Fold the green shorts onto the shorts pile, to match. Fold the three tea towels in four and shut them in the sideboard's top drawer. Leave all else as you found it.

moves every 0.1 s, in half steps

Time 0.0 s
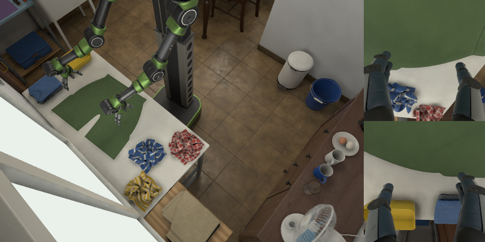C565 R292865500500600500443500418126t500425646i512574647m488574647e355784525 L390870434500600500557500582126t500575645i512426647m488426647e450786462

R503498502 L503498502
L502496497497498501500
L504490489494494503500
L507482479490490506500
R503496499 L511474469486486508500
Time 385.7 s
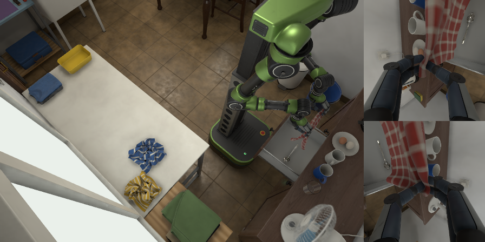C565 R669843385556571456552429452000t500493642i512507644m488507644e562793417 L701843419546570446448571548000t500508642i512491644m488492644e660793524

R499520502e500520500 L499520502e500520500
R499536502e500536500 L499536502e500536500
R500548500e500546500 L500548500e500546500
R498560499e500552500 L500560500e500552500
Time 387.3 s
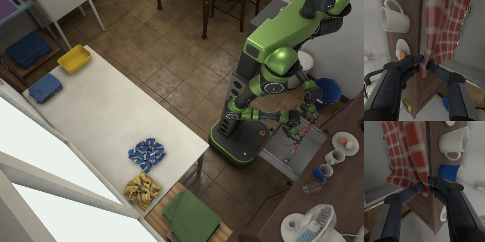C565 R669877385556571456552429452000t500493642i512507644m488507644e562825417 L701877419546570446448571548000t500508642i512491644m488492644e660825524

R500550500e500554500 L500550500e500554500
R500542500e500554500 L500542500e500554500
R500530500e500542500 L500528500e500542500
hold
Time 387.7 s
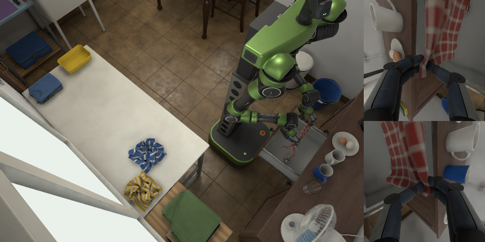C565 R669884385556571456552429452000t500493642i512507644m488507644e562834417 L701884419546570446448571548000t500508642i512491644m488492644e660833524

hold
L499502502
hold
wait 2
R502508497498500499500 L501508498498500499500
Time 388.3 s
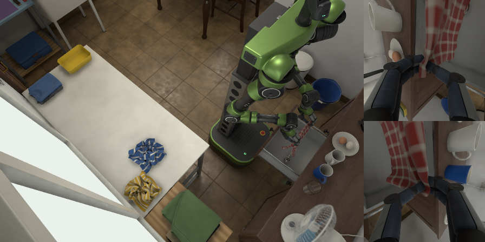C565 R669885385556571456552429452000t500493642i512507644m488507644e563835417 L701885419546570446448571548000t500508642i512491644m488492644e660834524

R506516494496500495500 L505516496496500495500
R511528488493498492500 L509528492493498492500
R516536484490498490500 L512538486490498490500
R521546480486498488500 L517546482487498486500
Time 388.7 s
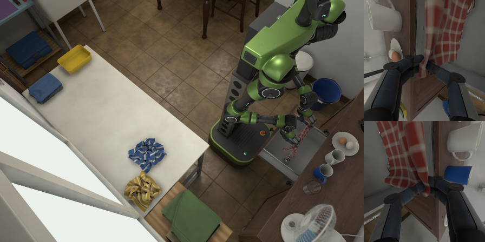C565 R671890383559566454549425455000t500493642i512507644m488507644e562835417 L703890418549566443451575545000t500508642i512491644m488491644e660834524

R526550475486498485500 L521550480486498485500
R527552474484498484500 L525552477484498484500
R529552473484498484500 L526552475484498484500
R529550473484498484500 L529550473484498484500
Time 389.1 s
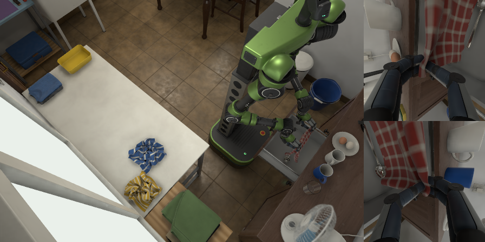C565 R676898379565556449542417463000t500493642i512507644m488507644e564835417 L707898413556556439458583537000t500508642i512491644m488491644e661835523

R532550472485498482500 L530550471487500483500
R533550471485500482500 L532550472487500483500
R533548471485500482500 L533548471485500482500
R533548471486500485500 L534548469484500484500
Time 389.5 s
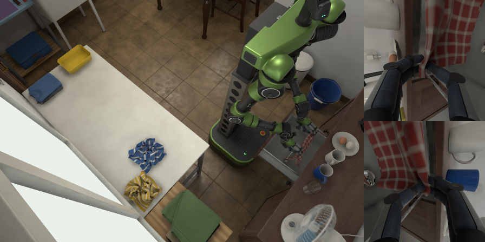C565 R682906374570544445533410470000t500493642i512507644m488507644e569837416 L713906408561544435467589530000t500508642i512491644m488491644e662836518

R534546469486500485500 L534546469484500484500
R534546469486500485500 L537544468486500485500
R535544467487500486500 L536544470487500486500
R534540469489500487500 L534540469489500487500
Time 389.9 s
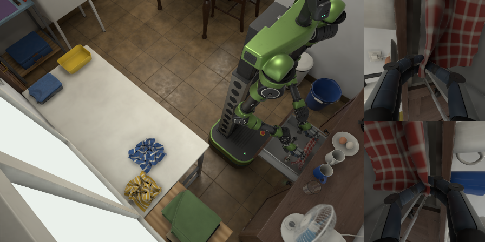C565 R688914368574534441525406478000t500493642i512507644m488507644e576839415 L719914403565533431475594522000t500508642i512491644m488491644e663838511

R532534472491500488500 L532536472490500490500
R525528477492500491500 L526528475492500491500
R519520483492500493500 L519520483494500494500
R510512490 L510512490496500495500
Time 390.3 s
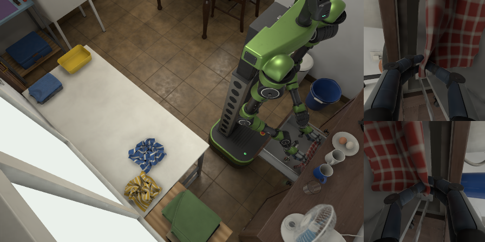C565 R693918364575527440520404482000t500493642i512507644m488507644e584840414 L724918399566527430480596518000t500508642i512491644m488492644e665840503

hold
hold
hold
hold
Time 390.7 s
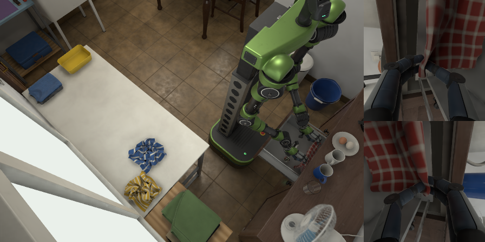C565 R693919364575526440520404483000t500493642i512507644m488507644e585840414 L724919398566526430481597517000t500507642i512491644m488492644e666840502

hold
L499498502
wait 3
R496498502502500501500 L497498505503500502500
R493498508504500505500 L492498509506500506500
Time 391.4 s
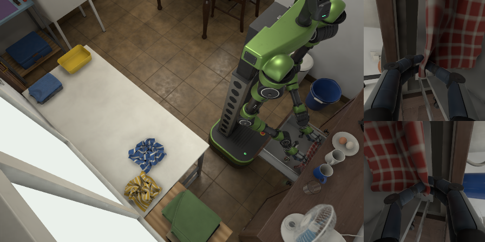C565 R693919364575527440520404482000t500493642i512507644m488507644e585840414 L724919399566527430480596518000t500508642i512491644m488492644e666840502

R487500511508500509500 L488500514508500509500
R481500517512500511500 L483500518511500513500
R476500521514500515500 L476500521514500515500
R473500524516498516500 L473498524515500518500
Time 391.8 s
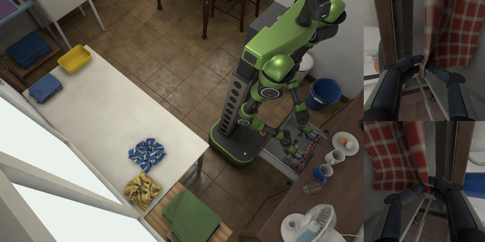C565 R690919367573536442527407476000t500493642i512507644m488507644e582840414 L721919401564537432473593524000t500508642i512491644m488492644e665839505

R472502525515498518500 L472500525517500519500
R472502525517500519500 L471502527517500519500
R471504527517500519500 L471502527517500519500
R471504527517500519500 L470504529517502519500
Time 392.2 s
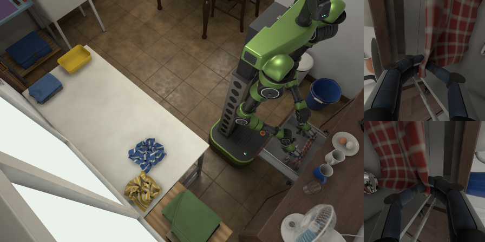C565 R685920371569549447537413467000t500493642i512507644m488507644e579839415 L716920406559550436463587533000t500508642i512491644m488492644e664839508

R471506527517500519500 L471506527517500519500
R468508528517500519500 L471508527517500519500
R469510526519500520500 L469510526517500519500
R469512526519500520500 L471512527519500520500
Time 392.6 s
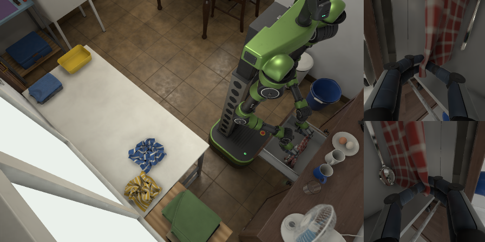C565 R680922375562562452546422459000t500493642i512507644m488507644e577839416 L711922410553562442454578541000t500508642i512491644m488492644e663838510

R472514525519500520500 L471514527519500520500
R472518525517500519500 L472518525519500520500
R472520525517500519500 L473520524517500519500
R472522525517500519500 L473522524517500519500
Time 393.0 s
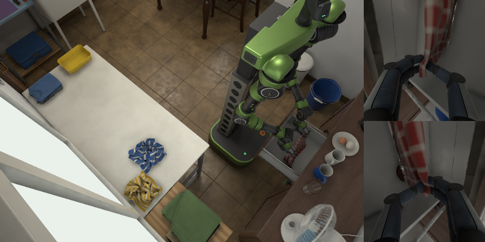C565 R675925380555573459554432451000t500493642i512507644m488507644e578839416 L706925415545573449445568549000t500508642i512491644m488492644e663839509

R472526525517500519500 L474526525517500519500
R473530524517500519500 L473530526517500519500
R474534525517500519500 L474534525517500519500
R475534523517500519500 L474536525517500519500
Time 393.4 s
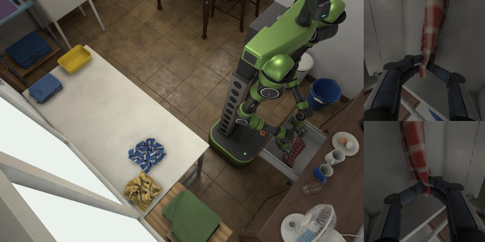C565 R671931384546582466561443445000t500493642i512507644m488507644e580839415 L701931419537582456438557555000t500508642i512491644m488492644e664839507

R476536521517500519500 L476536521517500519500
R477538519517500519500 L477538519517500519500
R481540517517500519500 L478540518517500519500
R482542515517500519500 L481542517517500519500
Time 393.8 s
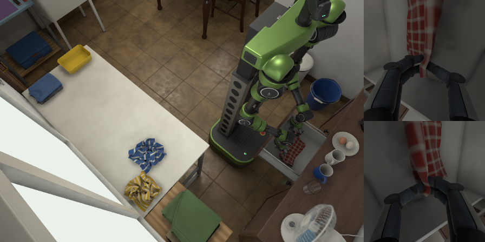C565 R667937387537589475567456440000t500493642i512507644m488507644e584840414 L697937422527590465433544560000t500508642i512491644m488492644e665840503

R482544515515500518500 L485542514515500518500
R485544514514500515500 L485544514513500517500
R487542511513500514500 L489542512513500514500
R492538507511500513500 L491540508512500511500
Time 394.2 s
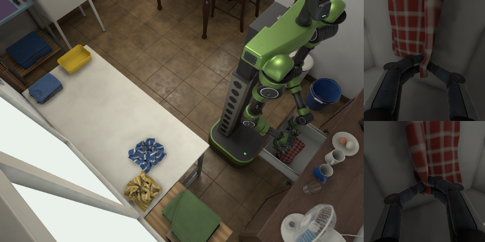C565 R664945389528594482570467437000t500493642i512507644m488507644e591840412 L695945424519594472429533563000t500508642i512491644m488492644e667840497

R495532504508500509500 L495532504508500509500
R496526502508500507500 L496524502505500507500
L499514502504500505500
hold
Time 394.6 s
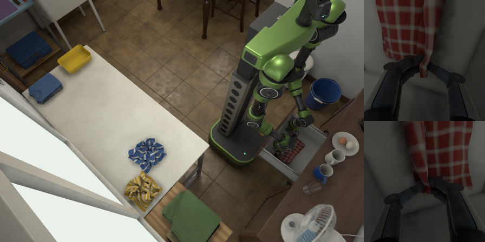C565 R664949390525596486571472436000t500493642i512507644m488507644e596840410 L695949425515596475428528564000t500508642i512491644m488492644e670840491

L499502502
hold
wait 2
R500502500501498505500t500515492i500487494m500487494 L501500498501500503500t500484492i500512495m500513494
R501502498502498508500t500505498i500496498m500496498 L501500498503500506500t500495498i500504499m500504498
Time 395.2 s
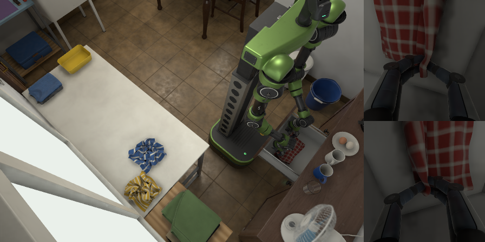C565 R664949390524596486572473436000t500493642i512507644m488507644e597840410 L694949425514596476428527564000t500508642i512491644m488492644e670840490

R501502498506498510500t500491502i500508501m500508501 L502498497507500508500t500508502i500493501m500493501
R501500498506500510500t500489503i500509502m500509502 L504498498507500508500t500511503i500491502m500491502
R504498498508500509500t500481503i500517502m500517502 L504498498507500508500t500518503i500484502m500485502
R503498499508500509500t500491503i500508502m500508502 L503498499507500508500t500509502i500492501m500492501
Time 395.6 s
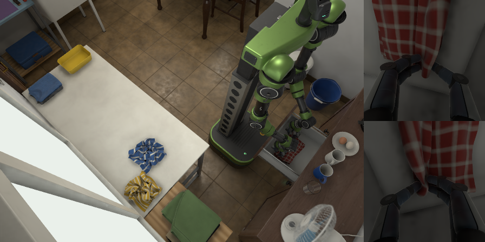C565 R664950390519598490574479436016t500482645i512516646m488516646e602840408 L695949424510597479427521565018t500518645i512483646m488483646e672840487

R503498499508500507500t500490501i500511501m500511501 L501498498508500507500t500510501i500490501m500490501
R501500498506500506500t500496500i500504500m500504500 L501500498506500506500t500504500i500496500m500496500
R501500498504500505500t500492500i500509500m500508500 L501500498506500506500t500508500i500492500m500492500
R501498498502500504500i500506500 Lt500505500
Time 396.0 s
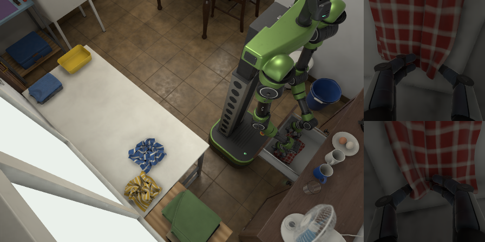C565 R664950389515599494574485435035t500473646i512525647m488525647e605840407 L695949424506598483426516565036t500527645i512474647m488475647e674840484

R503498499t500496500 L501498498i500496500
R500498500501500503500
hold
hold
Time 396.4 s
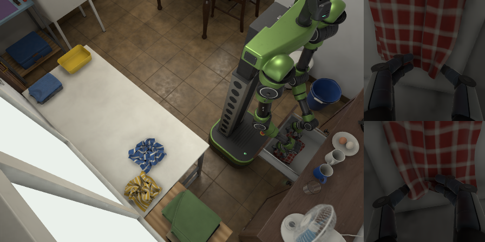C565 R665949389513599494575486435043t500469646i512530647m488529647e607839406 L695949424505599484426514566043t500531646i512470647m488470647e674840482

hold
R495500497 L503500506502500501500
R486500492503502499500 L508500514
R477500484 L514500524502500504500
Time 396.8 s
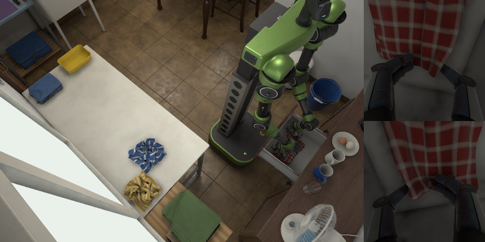C565 R664949388513599495574487434043t500469646i512530647m488529647e606839406 L696949425504599485426513566043t500531646i512470647m488470647e674840482

R471498479 L519498532
R470492476 L521492533502500501500
R474482478498500499500 L517482531499500497500
R483466486498500496500 L511466520498500496500
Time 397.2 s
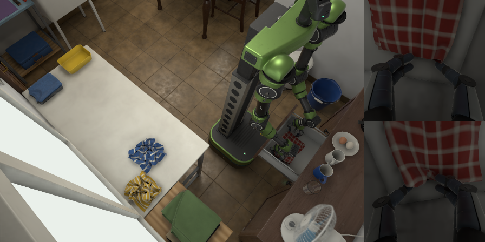C565 R659948384514599495574487434043t500469646i512530647m488529647e603840407 L700948430504599485426513566043t500531646i512470647m488470647e674840485

R491452492494500494500 L506452510495500493500
R498444496492500493500 L503446502493500492500
R498444499491500492500 L503444499492500491500
R503444499492500491500 L502444497492500491500
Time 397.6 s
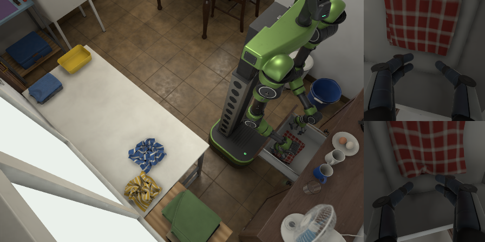C565 R659939383518598491573481435043t500469646i512530647m488529647e595840411 L700939430508598481427519565043t500531646i512470647m488470647e669840493

R504446500490500490500 L502446497492500491500
R507446500490500490500 L500446496490500490500
R507446500490500490500 L501446494490500490500
R507446500491500488500 L501446494491500488500
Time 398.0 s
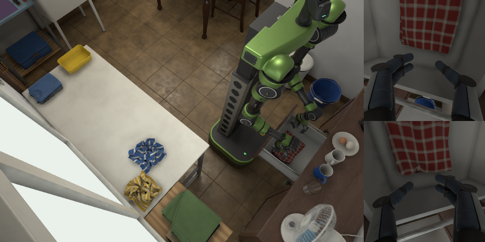C565 R660930383523596486572473436043t500469646i512530647m488529647e588840414 L701930429514596476428526564043t500531646i512470647m488470647e665840499

R505446499491500488500 L501446494491500488500
R505448499489500487500 L501446494489500487500
R505446499487500486500 L501446494487500486500
R505446499487500486500 L501446494487500486500
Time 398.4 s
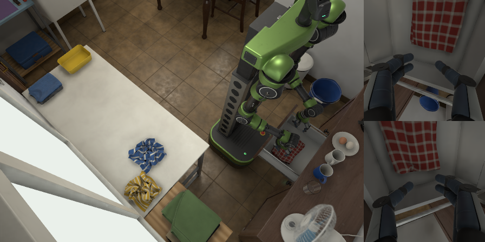C565 R661921382531593480570464438043t500469646i512530647m488529647e582839417 L702921428521593470430536562043t500531646i512470647m488470647e662839505

R507446500487500486500 L503448495487500486500
R508448498487500486500 L504448493487500486500
R508448498487500486500 L504448493487500486500
R506450497489500487500 L504450493488500489500
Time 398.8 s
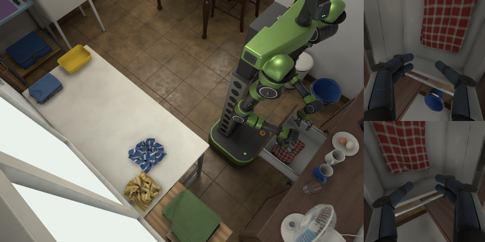C565 R663912382538589474566454441043t500469646i512530647m488530647e576838419 L703912427528589464433545559043t500531646i512470647m488470647e660838511

R506454497488500489500 L503454495488500489500
R504464498492500491500 L503464495490500490500
R504472498493500492500 L502472497493500492500
R503484499496500495500
